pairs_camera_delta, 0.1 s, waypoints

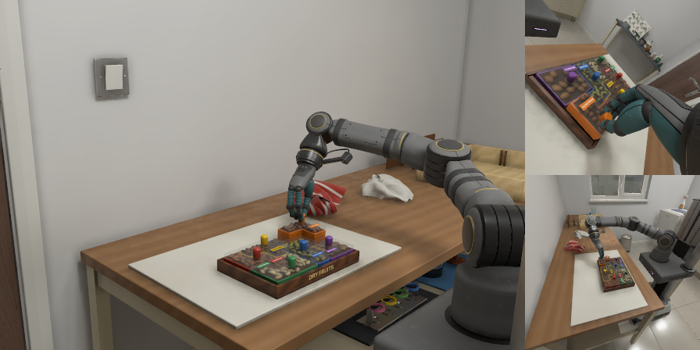R 90 91 1270, 2 98 20, -63 17 -76, 9, tips 12 28 105, 21 51 106, 5 50 106. Base. Camera 498, 1 -97 -25

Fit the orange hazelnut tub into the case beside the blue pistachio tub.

position x=+0 y=+20 z=+4 rotation rx=-0.1 ry=+0.3 rz=+0.1 grip=-9 thumb thumb_x=+1 thumb_y=+5 thumb_z=-1 index index_x=-1 index_y=-4 index_z=-1 middle middle_x=+0 middle_y=-2 middle_z=-1 | base forward=+0 left=+0 turn_left=+0.0
